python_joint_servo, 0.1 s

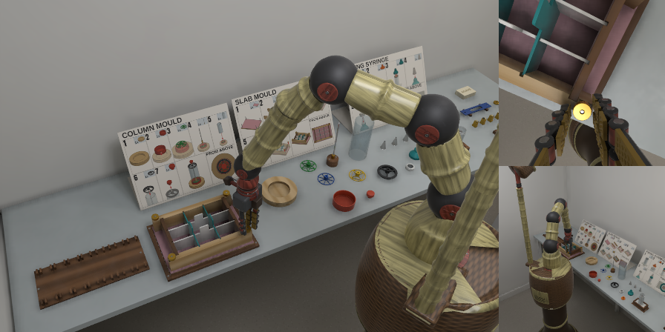R joints -15 29 40 86 1 26 -168, 564 149 98, 0 0 -100, 4 -100 -1, 30. Torso joints 423. Base. Camera -61 899 1317, 46 -56 -69, -77 -64 0
arm.servo_j([-0.268, 0.504, 0.694, 1.495, 0.015, 0.446, -2.927])
arm.gripper.move(0.030)
torso.move(0.423)
base.move(0.000, 0.000, 0.000)

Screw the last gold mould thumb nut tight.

arm.servo_j([-0.269, 0.503, 0.694, 1.496, 0.014, 0.446, -2.925])
arm.gripper.move(0.012)
